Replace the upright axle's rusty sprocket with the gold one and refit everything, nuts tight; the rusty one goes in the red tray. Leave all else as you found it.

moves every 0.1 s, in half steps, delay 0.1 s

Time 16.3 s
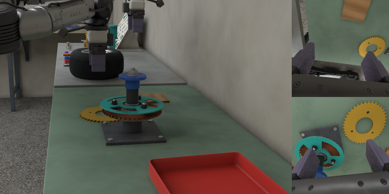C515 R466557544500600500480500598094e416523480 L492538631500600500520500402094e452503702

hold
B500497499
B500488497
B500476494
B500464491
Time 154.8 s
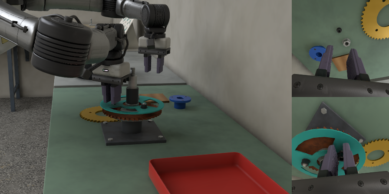C515 R480576519502600507406500535014e463525436 L510565572500600500405500532030e471514644

hold
hold
R500482500
R502464496
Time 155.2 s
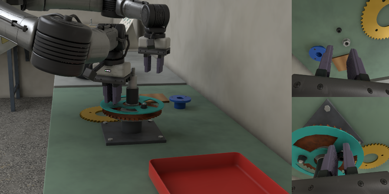C515 R480576519502600507405500533014e463524436 L510565572500600500405500532030e471514644

R510464477500506500500
R519478454500514500500
R527500429500522500500
R535520412500528500500
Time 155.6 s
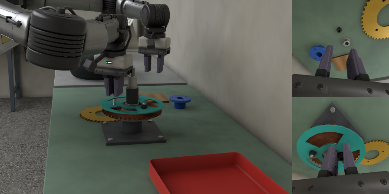C515 R483569512503600507408500539014e458521429 L510565572500600500405500532030e471514644

R540530401500532500500
R542532397500534500500
R542536397500534500500e447490457
R538542402498532498500
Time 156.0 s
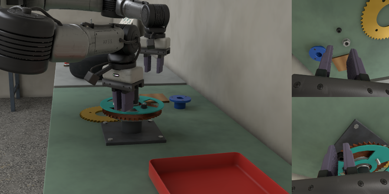C515 R492576490504600506420499561014e445520418 L510565572500600500405500532030e471514644

R534556418498526498500
R524574439500520500500
R514582462500512500500
R508578481500506500500
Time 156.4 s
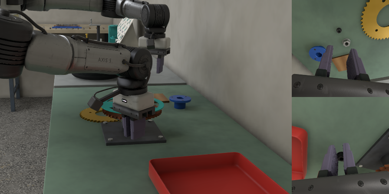C515 R498590473505600505433500574014e440524415 L510565572500600500405500532030e471514644

R503558494
R500536500
R500518502
R500506502500500500516
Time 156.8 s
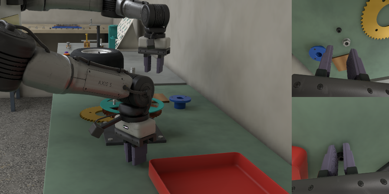C515 R499601472505600505434500575014e441528417 L510565572500600500405500532030e471514644

hold
hold
hold
hold
